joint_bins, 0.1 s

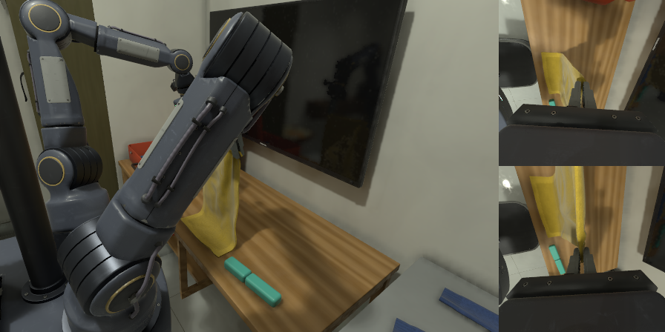R joints -10 32 46 94 -50 73 -22, 444 17 317, 32 5 -94, 95 -1 32, 6. L joints -46 5 -39 102 -18 59 100, 451 229 330, 32 -6 -95, 95 -2 32, 4. Torso joints 494. Base. Camera 14 -563 581, 58 71 -39, 79 -61 6

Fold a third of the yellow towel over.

129 132 125 127 124 123 127 16 134 135 128 127 136 121 121 14 128 128 128 128
